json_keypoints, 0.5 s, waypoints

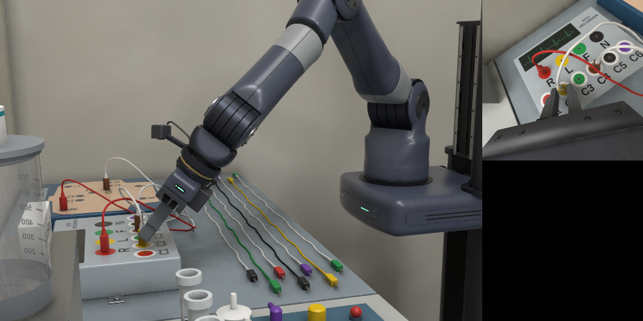R 646 279 941, 57 -21 -79, -34 -94 0, 18. Base. Camera 719 1205 1237, -23 -95 -20, -97 24 -2
{"arm": {"points": [577.5, 304.5, 1035.8, 652.9, 296.7, 940.8, 639.9, 261.2, 941.0]}, "base": [0.0, 0.0, 0.000]}

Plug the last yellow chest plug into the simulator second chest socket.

{"arm": {"points": [533.4, 287.4, 1113.2, 594.5, 281.3, 1008.2, 586.7, 242.4, 1013.6]}}
